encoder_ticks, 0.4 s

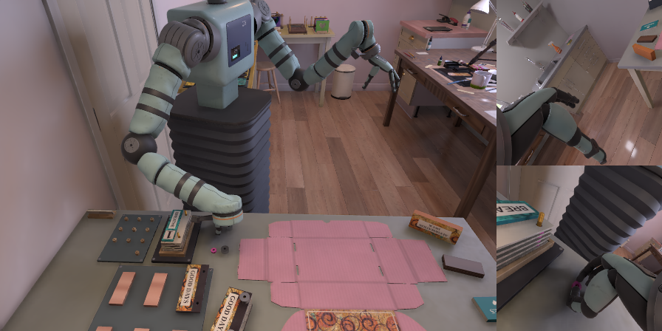R joints -13 44 -7 89 113 -117 -71, 156 -394 820, -20 -7 -98, -35 94 0, 4, tips 15 26 90, 16 49 92, 5 37 58. L joints 37 2 3 104 45 -129 53, 525 184 1115, 0 0 -100, -100 0 0, 81, tips 13 10 103, 18 -89 104, 3 -90 105. Torso joints 400. Base. Camera 525 -971 1519, -34 75 -57, 92 40 -3
1895,2547,1973,3055,3336,718,1238,4,15,26,90,16,49,92,5,37,58,2469,2076,2085,3235,2561,585,2649,81,13,10,103,18,-89,104,3,-90,105,400,0,0,2048

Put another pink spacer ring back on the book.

1886,2565,1974,3081,3356,716,1256,0,15,30,89,16,45,90,5,37,55,2469,2076,2085,3235,2561,585,2649,81,13,10,103,18,-89,104,3,-90,105,400,0,0,2048
